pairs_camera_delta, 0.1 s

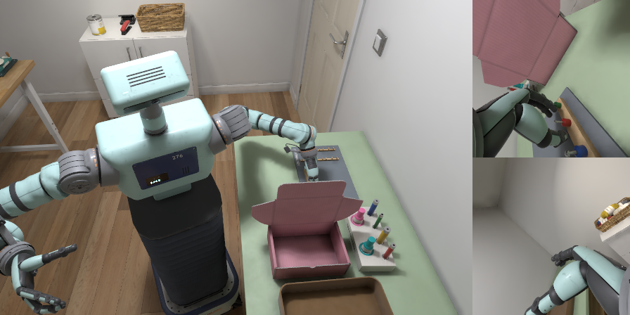R -310 210 550, 99 -15 -1, 10 73 -68, 81, tips 13 -10 103, 18 89 104, 3 90 105. L 305 99 1212, 27 65 71, -13 -71 69, 34, tips 13 -16 104, 20 -63 105, 5 -63 105. Base. Camera 1804, -2 -70 -72

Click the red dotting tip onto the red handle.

R: position x=+0 y=+0 z=+0 | L: position x=+0 y=+10 z=+10 grip=-8 thumb thumb_x=+0 thumb_y=-4 thumb_z=+0 index index_x=+0 index_y=+5 index_z=+0 middle middle_x=+0 middle_y=+5 middle_z=+0 | base forward=+0 left=+0 turn_left=+0.0
